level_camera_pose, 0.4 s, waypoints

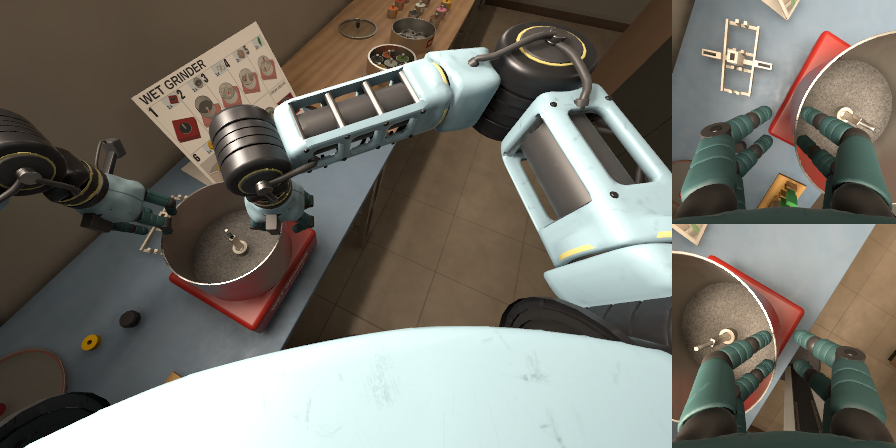R -91 403 234, -3 97 22, 100 2 5, 23, tips 18 -20 131, 19 18 131, -19 19 131, -19 -19 131. L -334 406 232, -1 98 20, 100 1 2, 29, tips 18 25 131, 19 -20 131, -19 -21 131, -19 23 131. Base. Camera 626, 0 87 48, 100 0 0
R477601309497597522600502505023t500500500i500500500m500500500r500500500 L417601308499598520600501502029t500500500i500500500m500500500r500500500 B500500500

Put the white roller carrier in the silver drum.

R500599316487596524599512506033t500496500i500507500m500505500r500494499 L399600324498599512600503491105t500536499i500460500m500460499r500538499
